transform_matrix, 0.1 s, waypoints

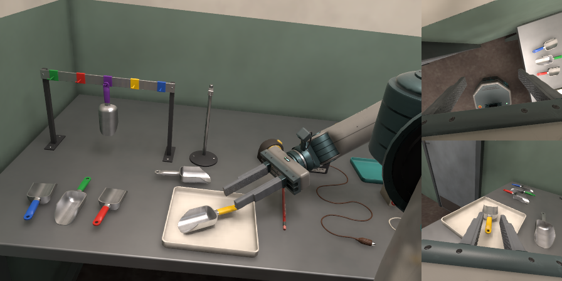R 282 -486 56, 75 58 -32, 61 -79 0, 40. L 687 -92 318, 0 0 -100, 0 -100 0, 128. Camera 271 155 543, 11 -87 -48, -98 -18 10
right matrix: 0.258 0.613 0.747 0.282 0.196 -0.790 0.581 -0.486 0.946 -0.003 -0.324 0.056; gripper: 0.040
left matrix: 1.000 0.000 -0.002 0.687 0.000 -1.000 0.002 -0.092 -0.002 -0.002 -1.000 0.318; gripper: 0.128

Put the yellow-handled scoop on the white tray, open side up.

right matrix: 0.257 0.617 0.744 0.277 0.199 -0.787 0.584 -0.518 0.946 -0.002 -0.324 0.118
left matrix: 1.000 0.000 -0.001 0.687 0.000 -1.000 0.001 -0.092 -0.001 -0.001 -1.000 0.318
